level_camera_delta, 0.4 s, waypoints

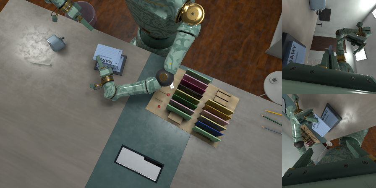R -297 1006 646, 58 77 -26, -46 57 68, 110. L -259 1122 511, -39 -5 92, 12 -99 -1, 4. Base. Camera 1991, -2 96 26, 100 2 0

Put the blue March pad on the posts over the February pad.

R500500500 L500512500500500500496 B500500500
